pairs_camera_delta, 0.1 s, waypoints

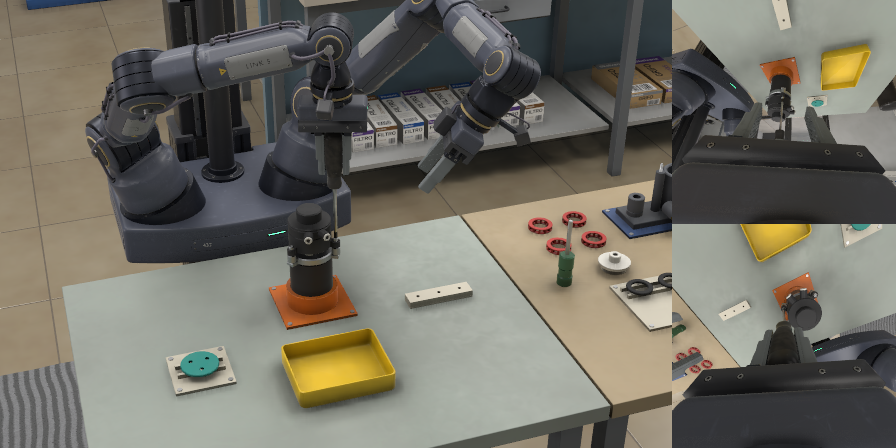R -3 -96 1817, 2 86 52, -100 0 5, 29. L 151 -82 1817, -56 69 45, -5 52 -85, 61. Base. Camera 1146, -2 -85 -52

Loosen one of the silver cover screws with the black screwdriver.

R: position x=+0 y=-4 z=-3 rotation rx=+0.1 ry=+1.2 rz=+0.8 grip=-10 | L: position x=+1 y=+0 z=+0 | base forward=-1 left=+0 turn_left=+0.0
